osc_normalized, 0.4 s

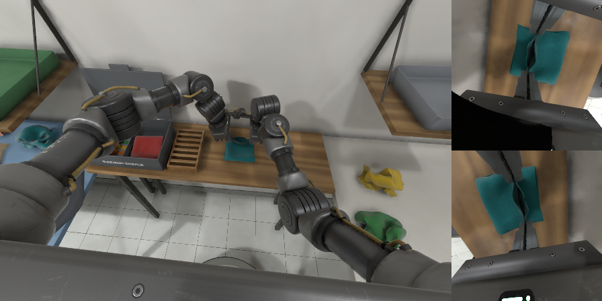R 624 -50 58, 16 8 -98, 99 0 16, 3. L 624 43 60, 15 -30 -94, -99 0 -16, 3. Base. Head 6 54. Camera 123 8 680, 58 6 -81, 10 -99 0

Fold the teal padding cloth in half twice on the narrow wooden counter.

[0.045, 0.001, -0.038, 0.000, 0.000, 0.000, 1.00, 0.041, 0.001, -0.038, 0.000, 0.000, 0.000, 0.97, 0.000, 0.000, 0.000, 0.000, 0.000]
